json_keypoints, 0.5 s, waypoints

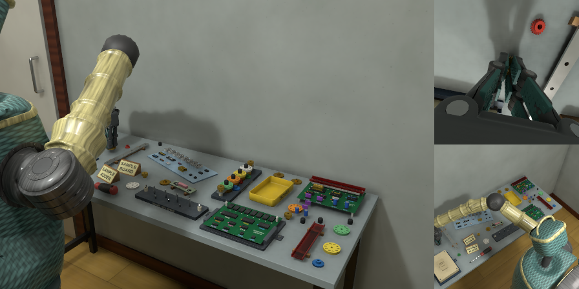R 787 279 41, 1 0 -100, -12 -99 -1, 7. Base. Camera -483 -908 715, 82 43 -38, 46 -89 0
{"arm": {"points": [785.7, 278.6, 160.5, 788.2, 292.6, 40.6, 785.1, 265.9, 40.5]}, "base": [0.0, 0.0, 0.000]}

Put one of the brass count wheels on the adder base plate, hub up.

{"arm": {"points": [758.1, 234.0, 218.5, 760.3, 244.6, 98.6, 757.9, 224.7, 98.4]}, "base": [0.2, 0.0, 0.000]}
